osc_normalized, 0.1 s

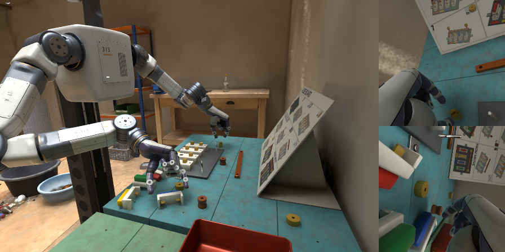R 484 -260 849, 46 -64 -61, 81 58 0, 53, tips 15 0 124, 15 93 126, 6 43 74, -10 41 66, -21 39 60. L 511 185 859, 0 0 -100, -86 -51 0, 13, tips 15 -27 124, 15 -67 125, 6 -44 74, -10 -40 66, -21 -39 59. Base. Camera 734 -684 1138, -38 89 -25, 92 38 -5

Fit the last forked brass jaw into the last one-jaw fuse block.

[0.000, 0.000, 0.000, 0.000, 0.000, 0.000, -0.10, 0.000, 0.000, 0.000, 0.000, 0.000, 0.000, 0.000, 0.000, 0.000, 0.000, 0.000, 0.000, 0.000, 0.000, 0.000, 0.000, 0.001, -0.022, 0.000, 0.000, 0.000, 0.73, 0.000, 0.000, 0.000, 0.000, 0.000, 0.000, 0.000, 0.000, 0.000, 0.000, 0.000, 0.000, 0.000, 0.000, 0.000, 0.000, 0.000, 0.000]
